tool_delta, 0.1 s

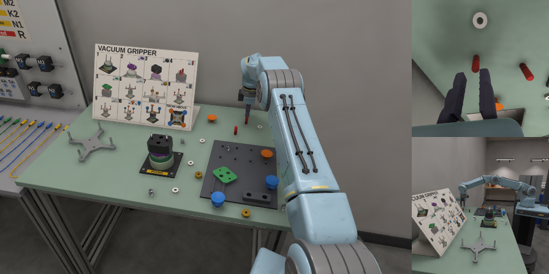R 175 592 899, 0 100 0, -19 0 -98, 21. Base. Camera 651, 1 62 78, 100 -2 0

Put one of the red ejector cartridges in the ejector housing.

R499500511500500500500 B500500500
